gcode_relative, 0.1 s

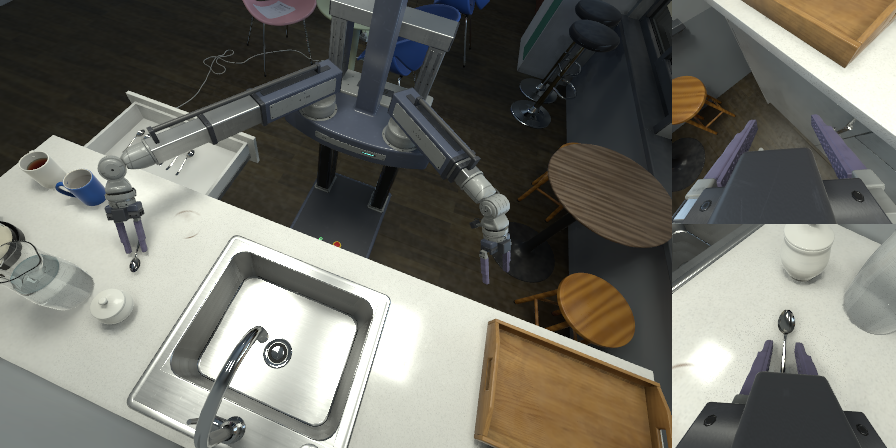R 784 -441 162, 55 33 -77, 51 -86 0, 32. L 419 608 163, 41 49 -77, 77 -64 0, 80. Camera 962 173 1043, -49 -10 -86, -36 93 10

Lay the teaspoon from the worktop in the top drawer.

G4 P0
